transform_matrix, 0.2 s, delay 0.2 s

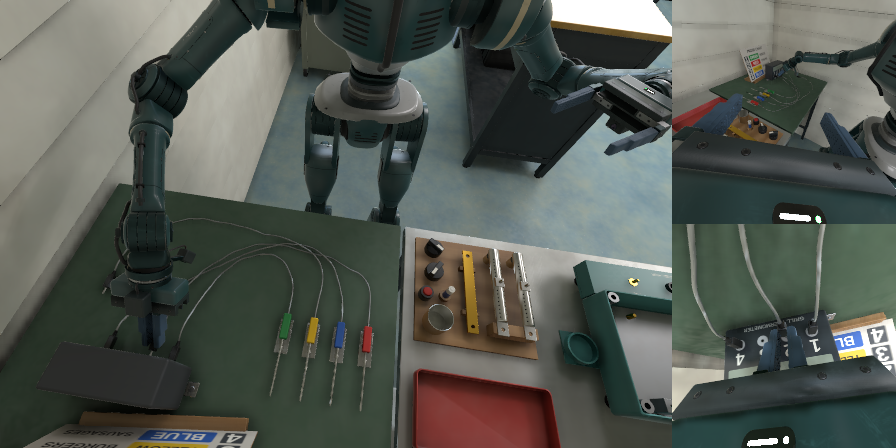R 641 -391 50, 64 -7 -76, 10 100 0, 11. L 304 332 319, 40 -90 -18, -92 -38 -12, 110. Base. Camera 747 -89 675, -52 2 -86, -5 100 6
right matrix: -0.760 0.096 0.642 0.641 0.070 0.995 -0.066 -0.391 -0.646 -0.005 -0.764 0.050; gripper: 0.011
left matrix: -0.036 -0.917 0.397 0.304 -0.212 -0.381 -0.900 0.332 0.977 -0.116 -0.181 0.319; gripper: 0.110
base: 0.000 0.000 0.000

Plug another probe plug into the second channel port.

right matrix: -0.760 0.096 0.643 0.652 0.070 0.995 -0.066 -0.392 -0.646 -0.005 -0.763 0.049; gripper: 0.000
